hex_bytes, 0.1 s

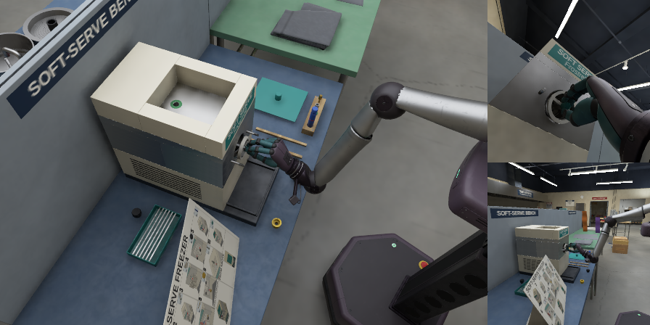R 60 935 664, -91 17 36, -16 -98 7, 10, tips 15 34 124, 25 58 125, 6 58 126, -10 43 56, -22 42 50. Base. Camera 1188, 3 83 55, 100 -4 0

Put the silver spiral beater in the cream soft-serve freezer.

802805810800800800FFF800800800800800800800800800800800800800800800800800800
